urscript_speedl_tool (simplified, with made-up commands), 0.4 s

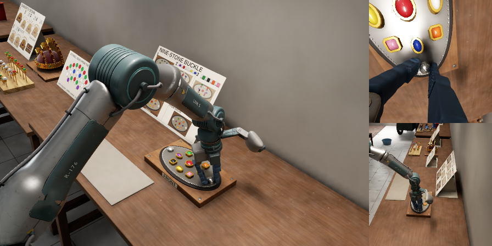R 153 737 821, 19 98 3, 96 -19 18, 24. Base. Camera 785, 4 54 84, 100 -7 0

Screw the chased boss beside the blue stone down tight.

speedl(in_tool([0.001, 0.004, -0.012, 0.00, 0.00, 0.00]), a=5)
rq_move(146)
set_base([0.000, 0.000, 0.000])
